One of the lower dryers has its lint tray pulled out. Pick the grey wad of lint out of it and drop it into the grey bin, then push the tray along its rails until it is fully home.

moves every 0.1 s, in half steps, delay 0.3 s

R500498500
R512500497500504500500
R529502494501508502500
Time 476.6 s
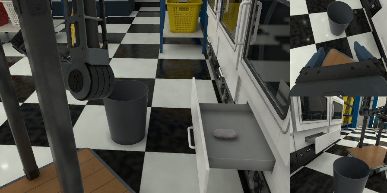C529 R412613502534577555594473479094e458577409

R556506490501514504500
R582510487502522506500
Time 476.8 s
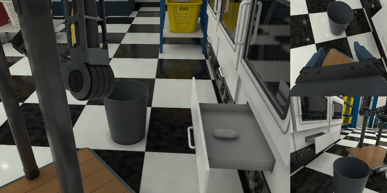C529 R413613502534577554594473479094e458577409

R598510485504526505500
R607512482504528505500
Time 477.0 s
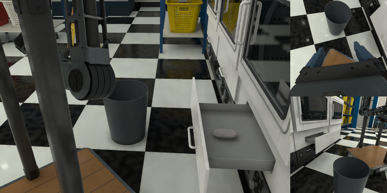C529 R417614501535577553593474475094e458576407

R609512481504530505500
R609514481502530506500
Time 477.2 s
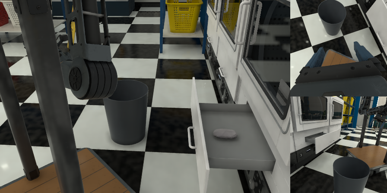C529 R427615500538578550591477467094e460573402

R609514481502530506500
R609512481504530505500
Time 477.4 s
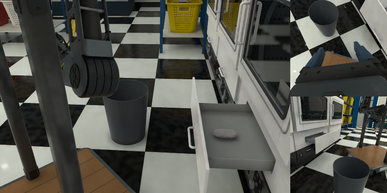C529 R439617498542578547588479457094e463568397

R609512481504530505500
R609512481502528506500
